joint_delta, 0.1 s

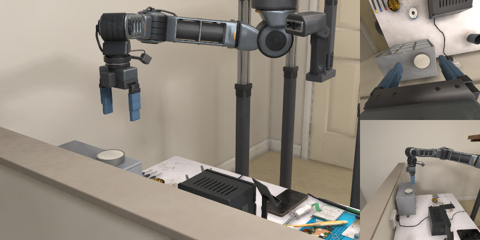R joints 51 97 -84 86 96 -96 36, 899 -115 345, 0 0 -100, 1 100 0, 94. Torso joints 347. Camera 1743 803 719, -73 -61 -31, -64 77 -2

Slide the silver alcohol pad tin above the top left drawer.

done
